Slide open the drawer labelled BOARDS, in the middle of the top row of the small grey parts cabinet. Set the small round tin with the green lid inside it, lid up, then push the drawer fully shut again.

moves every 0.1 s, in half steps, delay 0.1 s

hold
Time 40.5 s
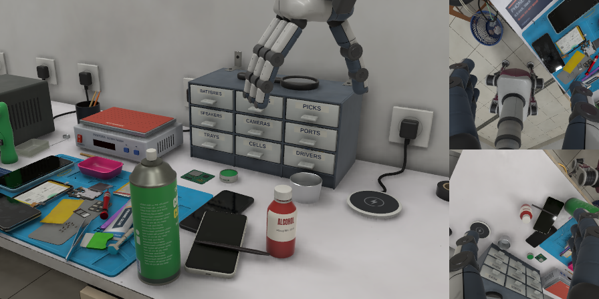C523 R531538397500600500404500472126t500425645i523574647m500574647r477574647e464436402 L370540439500600500596500528126t500576645i523426647m500426647r477426647e315462385

Ri500503499r500503499
Ri500511495r500511495
Ri500517491r500517491
Ri500520489r500520489
hold
Ri500513491r500513491
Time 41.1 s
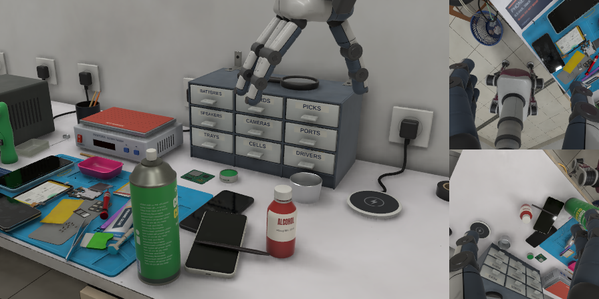C523 R531538397500600500404500472126t500425645i523589640m500574647r477589640e464436402 L370540439500600500596500528126t500576645i523426647m500426647r477426647e315462385

Ri500507494r500507494
hold
Rt500501500i500504496m500499500r500504496
R495508513501500501500t500509500m500491500
R488522534504502502500t500512500m500488500
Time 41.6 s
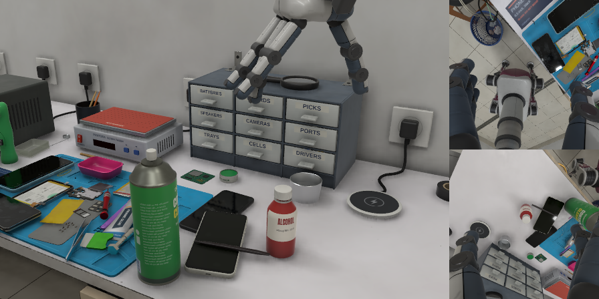C523 R530538397500600500404500472126t500425645i523599632m500573647r477599632e464436402 L370540439500600500596500528126t500576645i523426647m500426647r477426647e315462385

R478538559507504502500t500511500m500489500
R472550575510506502500t500509499m500490499
R469554584511506503500t500508499m500489499
R467556585513506502500t500507500m500489500
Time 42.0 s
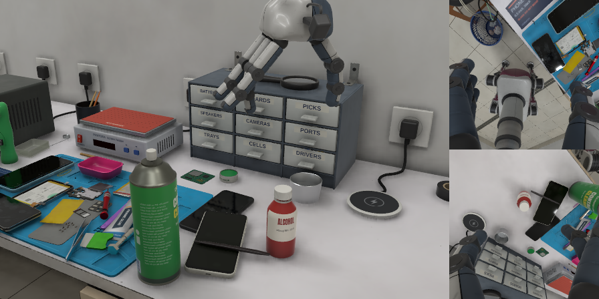C523 R526546410499600505403500475103t500438645i523599633m500558647r477599633e463439405 L370540439500600500596500528126t500576645i523426647m500426647r477426647e315462385

R467556585513506502500t500506500m500488500e504522516
R467556585513506502500t500507500m500487500
R469554587514506503500t500508500m500489500
R469556587514506503500t500509500m500495500
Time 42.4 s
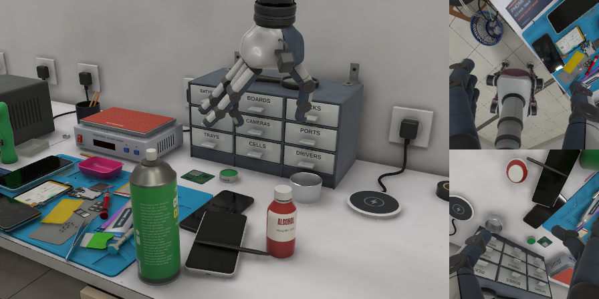C523 R519558428497599514402500480082t500445645i523599633m500544647r477599633e463445410 L370540439500600500596500528126t500576645i523426647m500426647r477426647e315462385

R467556585513506502500t500509500m500497500
R467556585513506502500t500509500
R467554588513506502500t500505500m500499500
R469554587513506502500t500506500i500503498m500485498r500503498
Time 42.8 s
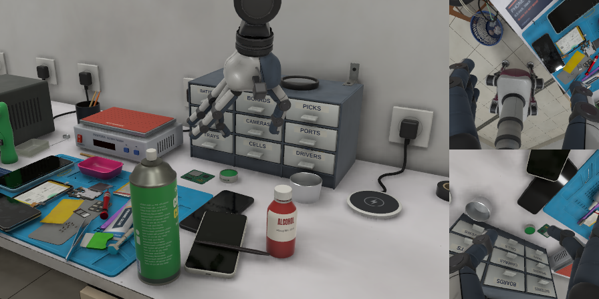C523 R513570446497597522401500484069t500454645i523599633m500540647r477599633e463454415 L370540439500600500596500528126t500576645i523426647m500426647r477426647e315462385

R469556587513506502500t500501500i500504496m500499500r500504496e508548520
R469558587513506502500m500499500
R475562581513504502500t500503500m500507501
R482572572511502500500
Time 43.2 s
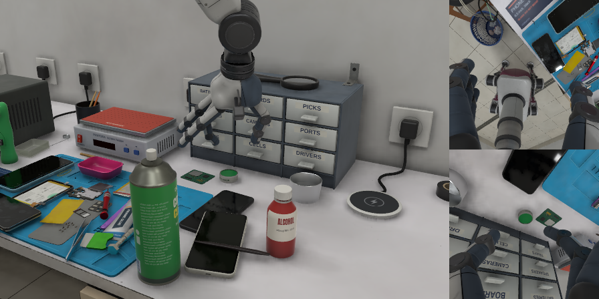C523 R506582465496595530401500489062t500456645i523602630m500536646r477602630e463465420 L370540439500600500596500528126t500576645i523426647m500426647r477426647e315462385

R494568555
R503556535504502499500
R504534519
hold
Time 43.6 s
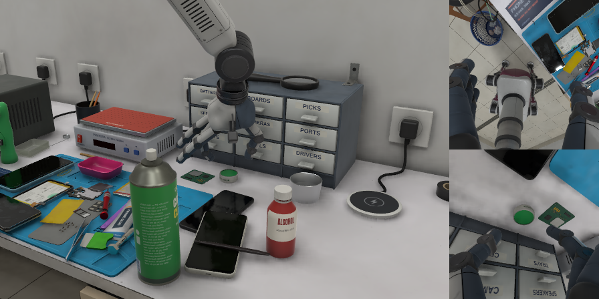C523 R505595475497594534400500490063t500459645i523603629m500539647r477603629e464479423 L370540439500600500596500528126t500576645i523426647m500426647r477426647e315462385

hold
hold
R501500501
hold
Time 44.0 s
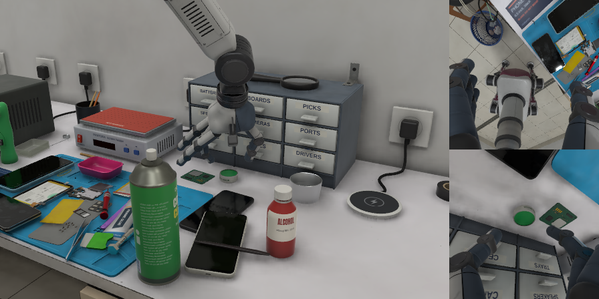C523 R505596475497594534400500490063t500459645i523603629m500539647r477603629e465481424 L370540439500600500596500528126t500576645i523426647m500426647r477426647e315462385

hold
R500514503t500505500m500495500
R498528504
R498536507499500501500m500495500
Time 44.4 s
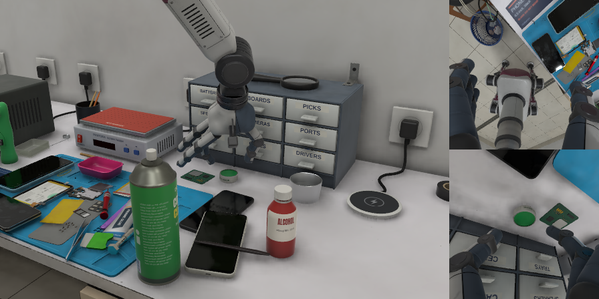C523 R505598476497594534401500490060t500460645i523603629m500538647r477603629e465482424 L370540439500600500596500528126t500576645i523426647m500426647r477426647e315462385

R497534508t500505500m500495500
R498530507t500505500m500495500
R500524506t500505500m500495500
R498518504t500506500m500495500
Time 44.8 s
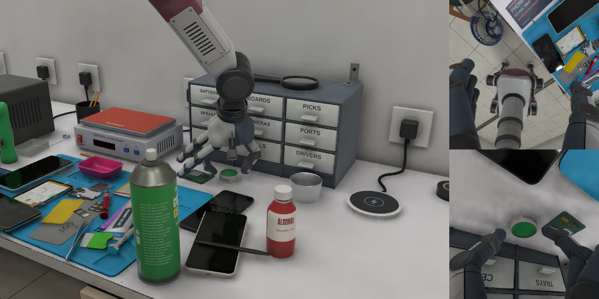C523 R505604477496594533400500490049t500465645i523603629m500532647r477603629e465490424 L370540439500600500596500528126t500576645i523426647m500426647r477426647e315462385

R498510504t500506500m500495500
Rt500506500m500494500
Rt500506500m500494500
Rt500506500m500494500
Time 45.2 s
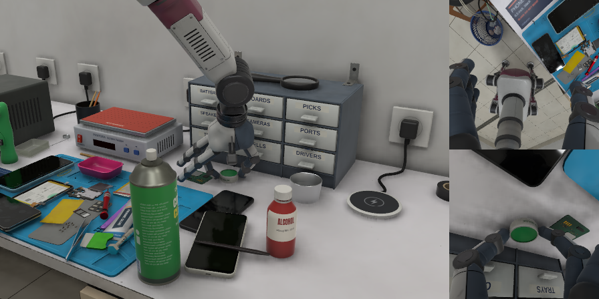C523 R505606478496594534400500490037t500471646i523603629m500526647r477603629e466492424 L370540439500600500596500528126t500576645i523426647m500426647r477426647e315462385

Rt500504498i500499501m500494498r500499501
Rt500510497i500497503m500485495r500497503
Rt500515494i500494505m500477491r500494505
Rt500516495i500494505m500477492r500494505
R499486496t500516495i500494505m500476492r500494505
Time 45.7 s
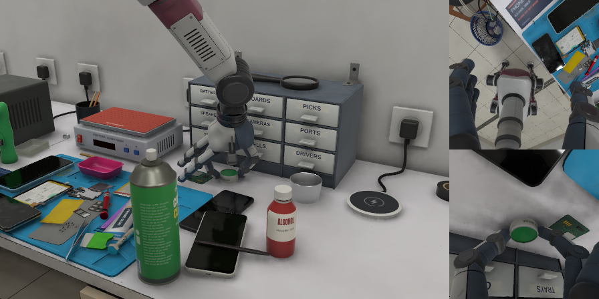C523 R505606478496594534401500490034t500473645i523600631m500525646r477600631e466492424 L370540439500600500596500528126t500576645i523426647m500426647r477426647e315462385

R497462491i500494505r500494505
R502434484501498499500i500493505r500493505
R511412479500496500500i500493504r500493504e500414489
R521402475500494500500i500493504r500493504e508414485
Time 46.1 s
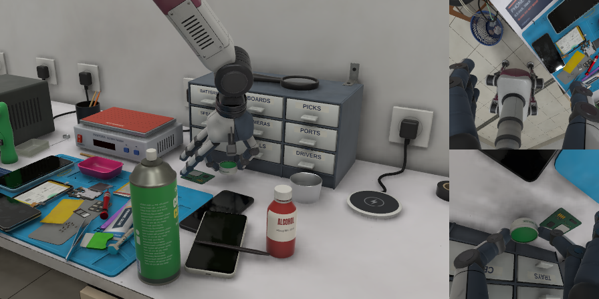C523 R505599476497594534401500489034t500473645i523593637m500525646r477593637e465484424 L370540439500600500596500528126t500576645i523426647m500426647r477426647e315462385

R535402476500490500500i500493504r500493504e513422479
R543404476500488500500i500493504r500493504
R548406475499488501500i500493504r500493504
R549406479499488501500i500493503r500493503
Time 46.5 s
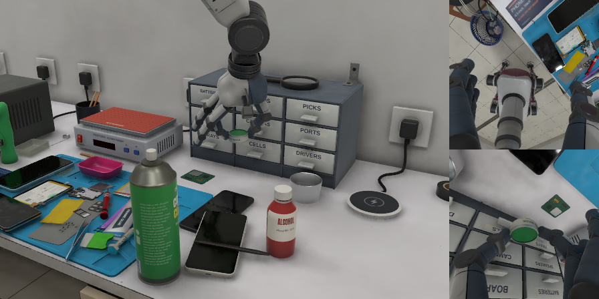C523 R511578471494594534401500483034t500473645i523585642m500525646r477585642e467467420 L370540439500600500596500528126t500576645i523426647m500426647r477426647e315462385

R552408479500488500500
R561418486500490500500
R578436501499492499500
R591458516499494499500
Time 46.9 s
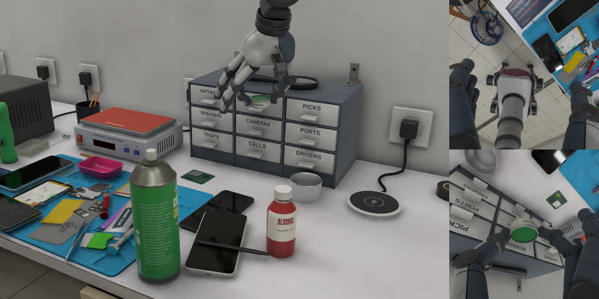C523 R522559467491594534403500475034t500473645i523578645m500525646r477578645e471458415 L370540439500600500596500528126t500576645i523426647m500426647r477426647e315462385

R600480527
R601492534
R599498536
R581508528
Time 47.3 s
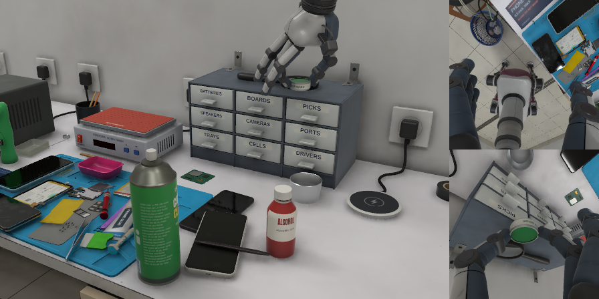C523 R542553471490594532404500472034t500473645i523578645m500525646r477578645e485468414 L370540439500600500596500528126t500576645i523426647m500426647r477426647e315462385

R549526517
R522534509
R507528504
R501518501
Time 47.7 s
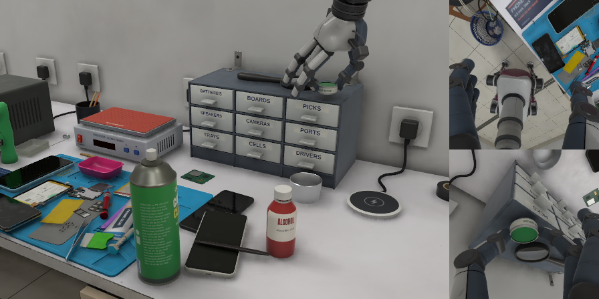C523 R554557475490594532404500472034t500473645i523578645m500525646r477578645e497483410 L370540439500600500596500528126t500576645i523426647m500426647r477426647e315462385

hold
hold
hold
hold
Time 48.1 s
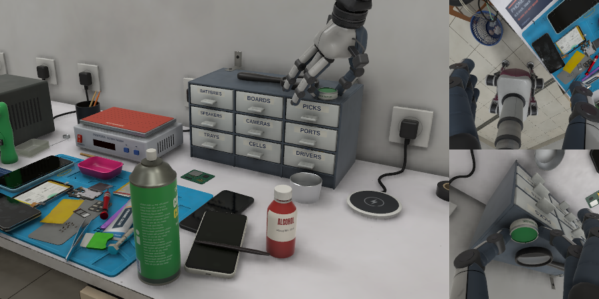C523 R554559475491594533404500472034t500473645i523578645m500525646r477578645e497484410 L370540439500600500596500528126t500576645i523426647m500426647r477426647e315462385

hold
Rt500508498m500488497
R500498500t500499500m500499500
Rt500498500m500501500
R500492500t500497500m500502500
R500470500t500497500m500503500
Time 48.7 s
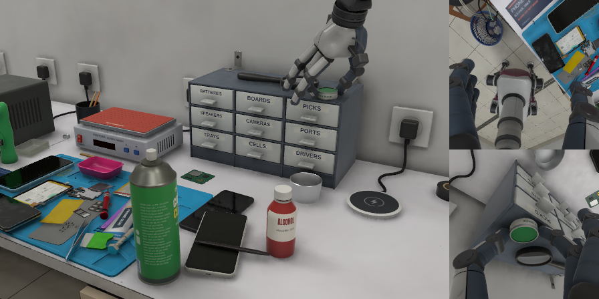C523 R554559475491594533404500472038t500471645i523578645m500527647r477578645e497484410 L370540439500600500596500528126t500576645i523426647m500426647r477426647e315462385

R496450501501502501500t500493500i500507497m500507500r500507497
R475452499507512502500t500494500i500513493r500513493e469426505
R451468494511524503500i500518490r500518490e440402509
R434482491516530502500t500498500i500516490m500502500r500516490e427402510
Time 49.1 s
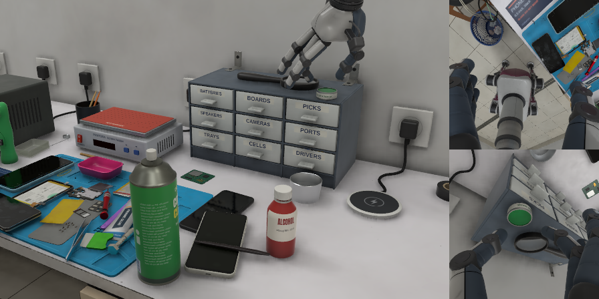C523 R551551475492592537402500478048t500466645i523586641m500532647r477586641e494476411 L370540439500600500596500528126t500576645i523426647m500426647r477426647e315462385

R432492489516532502500i500512491r500512491
R432502489516534502500i500507494r500507494
R431510491517534501500i500505496r500505496
R430516492518534499500
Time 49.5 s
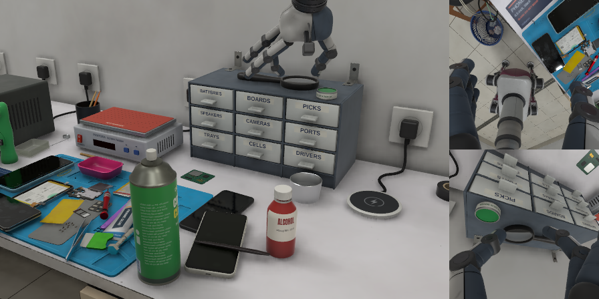C523 R537549474501587549400500502050t500465645i523600631m500533647r477600631e480457412 L370540439500600500596500528126t500576645i523426647m500426647r477426647e315462385

R428524491517534498500
R430530489516534499500
R430536492514534498500
R438544501514532495500
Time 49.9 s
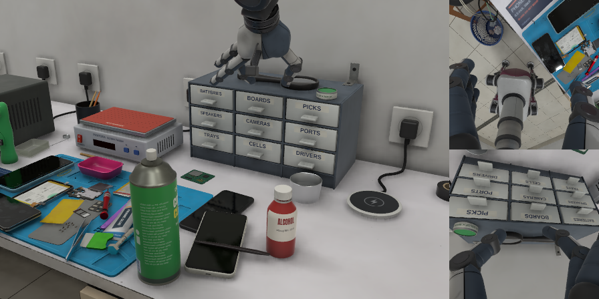C523 R522554472516580558404500527050t500465645i523603629m500533647r477603629e472447409 L370540439500600500596500528126t500576645i523426647m500426647r477426647e315462385

R450550514514530495500
R478546526510520496500
R502536531
R509518522503502500500
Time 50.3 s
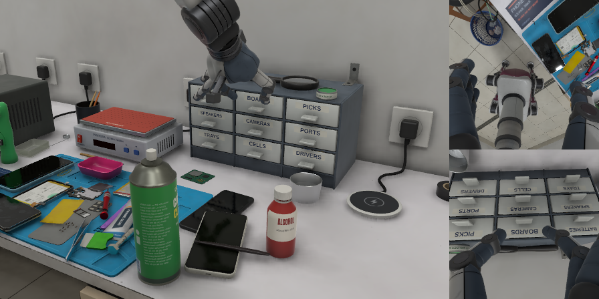C523 R514564476529575560410501543050t500465645i523603629m500533647r477603629e453457418 L370540439500600500596500528126t500576645i523426647m500426647r477426647e315462385

hold
hold
R500500500
hold
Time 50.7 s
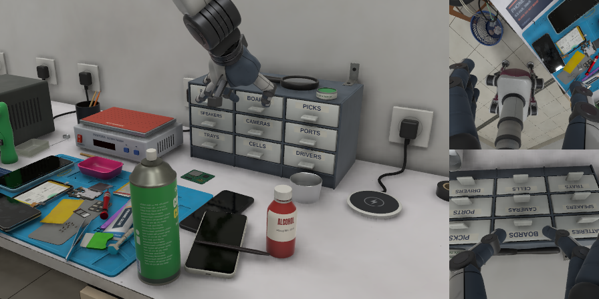C523 R515565478529574560410500544050t500465645i523603629m500533647r477603629e454460419 L370540439500600500596500528126t500576645i523426647m500426647r477426647e315462385

R503506506t500505500m500495500
R507516513
R511524520t500505500m500494500
R512526522t500505500m500494500
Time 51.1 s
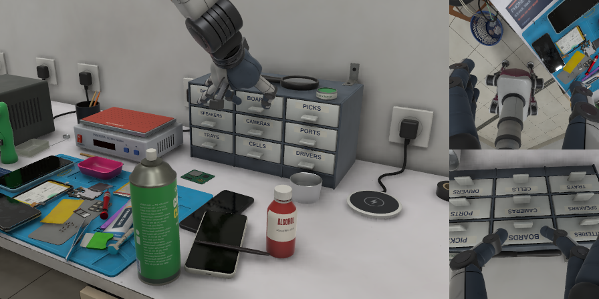C523 R516567479529574560410500544044t500468645i523603629m500530647r477603629e455462420 L370540439500600500596500528126t500576645i523426647m500426647r477426647e315462385

R509522519t500505500m500494500
R507516513t500505500m500494500
R504510507t500505500m500494500
Rt500505500m500494500
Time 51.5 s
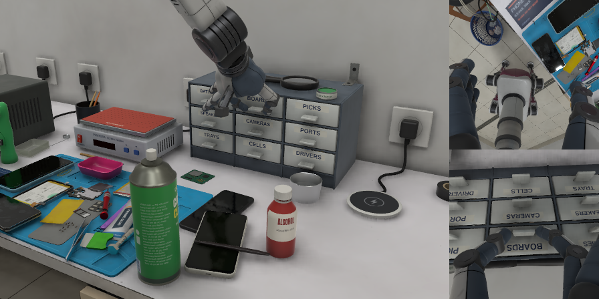C523 R518572483529574560410500544032t500473645i523603629m500523647r477603629e457467421 L370540439500600500596500528126t500576645i523426647m500426647r477426647e315462385

Rt500505500m500499500
Rt500502499m500495498
Rt500508497i500498502m500486495r500498502
Rt500513495i500495505m500478491r500495505
Rt500515495i500493506m500476491r500493506
R499500496i500493506r500493506
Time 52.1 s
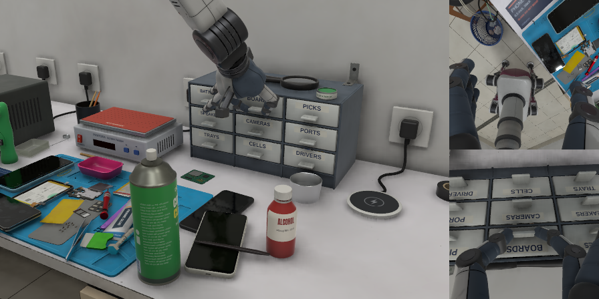C523 R518572483529574560410500544027t500476645i523601631m500521646r477601631e458467422 L370540439500600500596500528126t500576645i523426647m500426647r477426647e315462385

R492500483i500494505m500477491r500494505
R483500467i500493505r500493505
R473498448
R467500438
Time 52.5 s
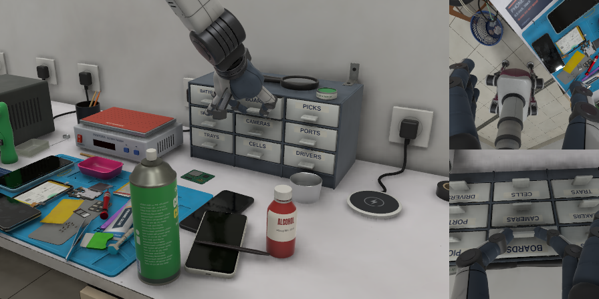C523 R516572480529574561410500544026t500477645i523593637m500520646r477593637e455467422 L370540439500600500596500528126t500576645i523426647m500426647r477426647e315462385

R464500432i500496502r500496502
R463500431i500496502r500496502
R465500434i500495503r500495503
R468500440499500501500i500495503r500495503
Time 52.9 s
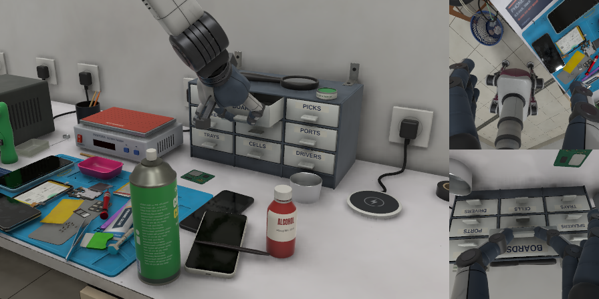C523 R509572467529574561410500544026t500477645i523587641m500520646r477587641e445465421 L370540439500600500596500528126t500576645i523426647m500426647r477426647e315462385

R475500452
R483500467
R491500481
hold
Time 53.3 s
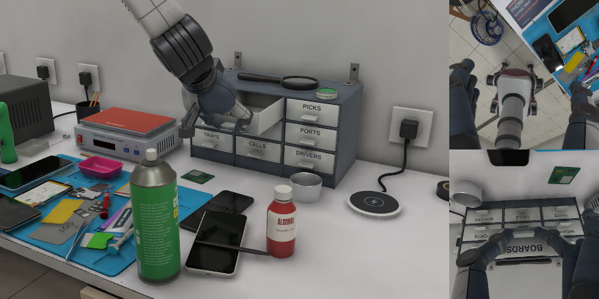C523 R504572457529574560410500544026t500477645i523583643m500520646r477583643e439465421 L370540439500600500596500528126t500576645i523426647m500426647r477426647e315462385

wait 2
Rt500507498m500488496
R499498499t500499500m500499500
Rt500498500m500501500
R500494497t500497500m500503500
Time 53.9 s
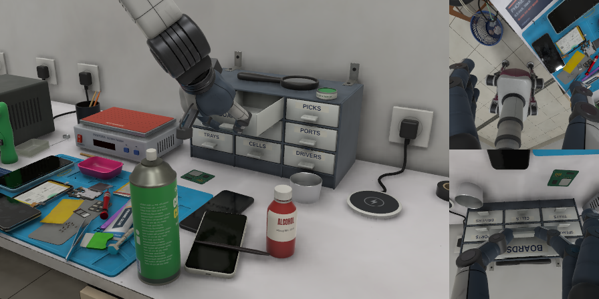C523 R503572456529574560410500544027t500476645i523583643m500521647r477583643e439465421 L370540439500600500596500528126t500576645i523426647m500426647r477426647e315462385

R503472492499498501500t500497500m500503500
R510450488496492501500t500492500i500506497m500508500r500506497
R540436498490482504500t500485500i500512493m500517499r500512493
R572432515484472507500t500487500i500511493m500515500r500511493
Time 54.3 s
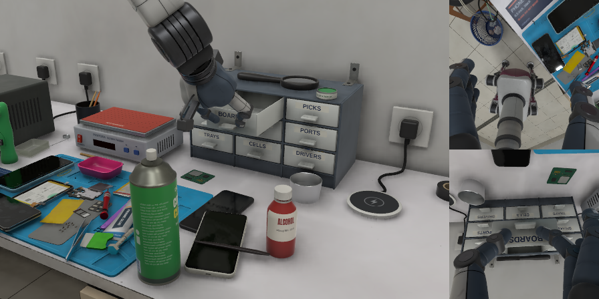C523 R504566454527575560409500541035t500472645i523584643m500525647r477584643e441459418 L370540439500600500596500528126t500576645i523426647m500426647r477426647e315462385

R591436527481468506500i500507495m500510500r500507495e639424447
R594442527480466505500t500495500i500510492r500510492e620456453
R592450529480466502500m500501500e587494476
R591462527479466501500e559528502
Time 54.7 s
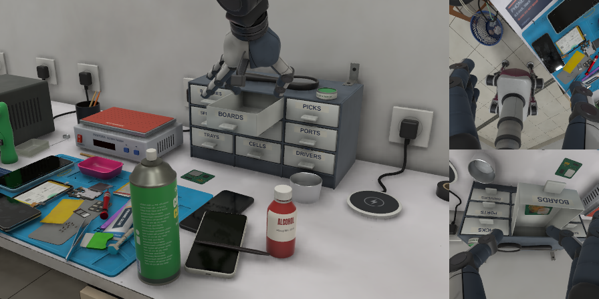C523 R520553458511583555402499521061t500460645i523595636m500539647r477595636e465444408 L370540439500600500596500528126t500576645i523426647m500426647r477426647e315462385

R591478527479466501500i500504496r500504496e552556520
R591488527480466499500
R591494533482468498500i500502498r500502498
R587500537483470497500
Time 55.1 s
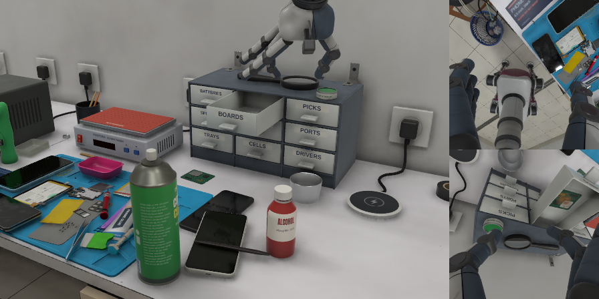C523 R539547464498591542400499496062t500459645i523600632m500539647r477600632e478454411 L370540439500600500596500528126t500576645i523426647m500426647r477426647e315461385

R565506540489480497500i500503498r500503498
R541510541i500504496r500504496
R517504527501498499500i500503497r500503497
R505500511i500502498r500502498
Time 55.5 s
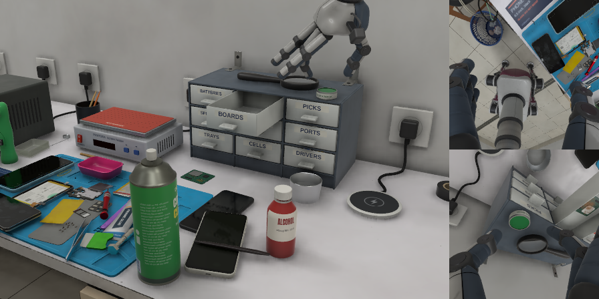C523 R553549471493594533402499482062t500459645i523601631m500539647r477601631e492472411 L370540439500600500596500528126t500576645i523426647m500426647r477426647e315462385

hold
hold
hold
hold
R498512504t500504500m500496500
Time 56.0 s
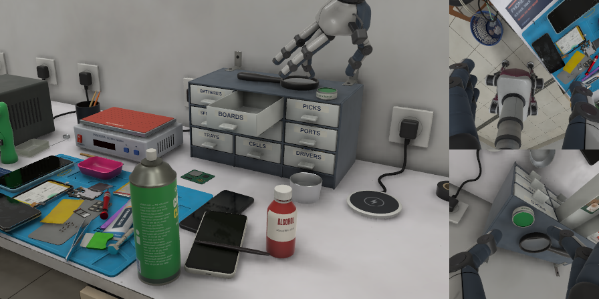C523 R554549472493594533402500481062t500459645i523603629m500539647r477603629e493474411 L370540439500600500596500528126t500576645i523426647m500426647r477426647e315462385

R497526508t500505500m500495500
R497534508
R498534510t500505500m500495500
R498530507t500505500m500495500
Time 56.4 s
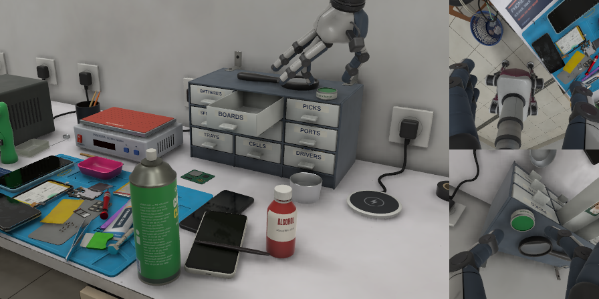C523 R554553473493594533402500481055t500463645i523603629m500536647r477603629e494477412 L370540439500600500596500528126t500576645i523426647m500426647r477426647e315462385

R498524507t500505500m500495500
R498516504t500505500m500494500
R500510503t500505500m500494500
Rt500505500m500494500
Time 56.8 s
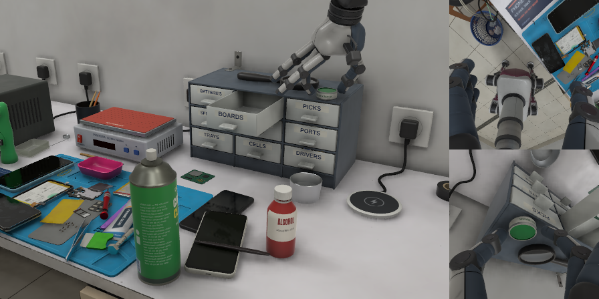C523 R553559475494594533402500481045t500467645i523603629m500531647r477603629e494481412 L370540439500600500596500528126t500576645i523426647m500426647r477426647e315462385

R500502500t500505500m500494500
Rt500505500m500494500
Rt500503499i500499501m500495498r500499501
Rt500508498i500495504m500487496r500495504
Rt500514496i500494505m500479492r500494505
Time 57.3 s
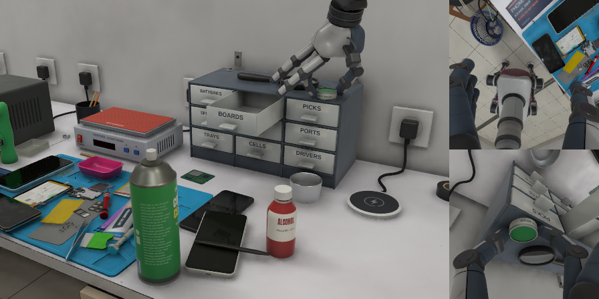C523 R553559475493594533402500481036t500471645i523603629m500525647r477603629e494482412 L370540439500600500596500528126t500576645i523426647m500426647r477426647e315462385

Rt500516495i500494505m500477491r500494505
R493490498500498500500t500516495i500494505m500477491r500494505
R479474495i500494505m500477492r500494505
R453470494501496499500i500493505r500493505
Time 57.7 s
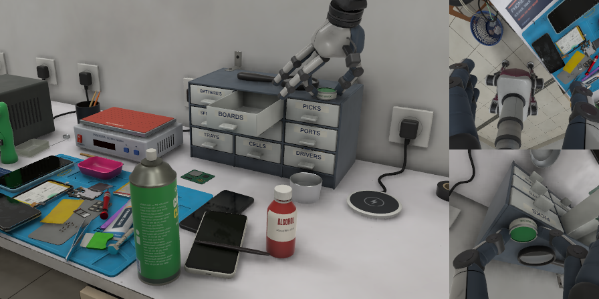C523 R553559475493594533402500481034t500472645i523597634m500524646r477597634e494481412 L370540439500600500596500528126t500576645i523426647m500426647r477426647e315462385

R422480496501494499500i500493504r500493504e434428515
R401494497500494500500i500493504r500493504
R394498498499492501500i500493504r500493504
R397498498499492501500i500493504r500493504
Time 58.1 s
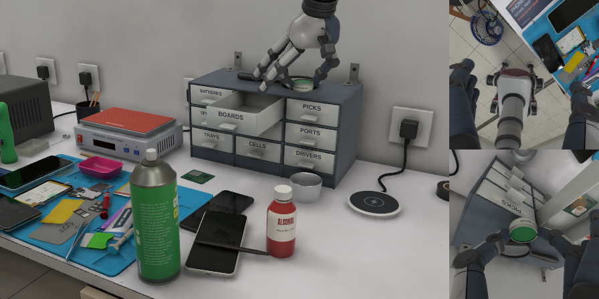C523 R538555474493594534403501477034t500473645i523588640m500524646r477588640e481467415 L370540439500600500596500528126t500576645i523426647m500426647r477426647e315462385

R397498498499492501500i500493504r500493504
R405510498499492501500
R424526497499494499500i500496502r500496502
R449544498e479502506
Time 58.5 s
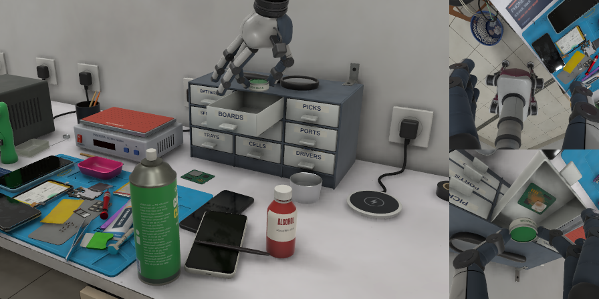C523 R517555474491594534404500472034t500473645i523581644m500524646r477581644e466459417 L370540439500600500596500528126t500576645i523426647m500426647r477426647e315462385

R477554499499498501500
R496552498
R503544500
R499530501
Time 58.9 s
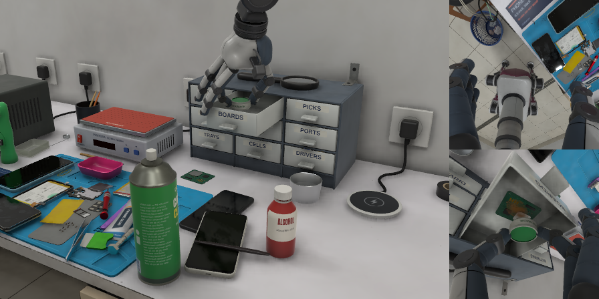C523 R510565474490594533404500470034t500473645i523579645m500524646r477579645e464462419 L370540439500600500596500528126t500576645i523426647m500426647r477426647e315462385

R500522500
R501516499
hold
hold
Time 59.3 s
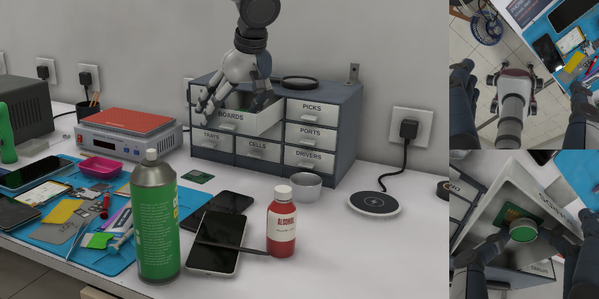C523 R510571474490594533405500470034t500473645i523579645m500524646r477579645e466465420 L370540439500600500596500528126t500576645i523426647m500426647r477426647e315462385

R500500500t500512497i500499500m500482495r500499500
Rt500504499m500494499
R500498500t500499500i500501500m500501500r500501500
R500494500t500498500i500501500m500502500r500501500
R499476501t500497500m500503500
R499458499t500496500m500503500
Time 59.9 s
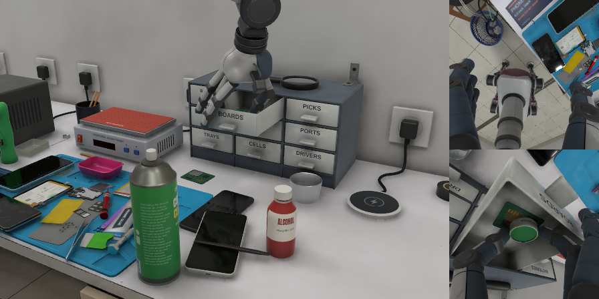C523 R510570474490594533405500470037t500471645i523579645m500526647r477579645e466465419 L370540439500600500596500528126t500576645i523426647m500426647r477426647e315462385

R493444493504504502500
R486444483510508502500t500498500i500511494m500503500r500511494
R476462468517516503500i500514492r500514492
R466484455522522506500i500514492r500514492
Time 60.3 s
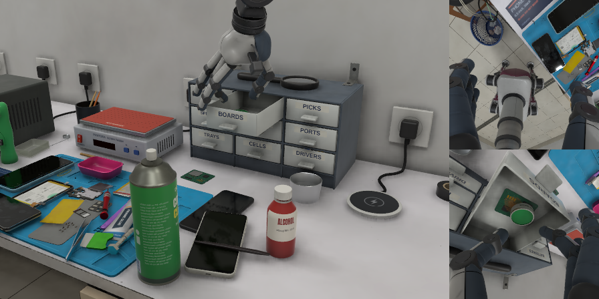C523 R509560472490593536404501473043t500468645i523581644m500529647r477581644e463456416 L370540439500600500596500528126t500576645i523426647m500426647r477426647e315462385

R461496449524524505500i500512492r500512492
R458500446524524505500t500499500i500509493r500509493
R457502445524524505500
R459504448524524502500
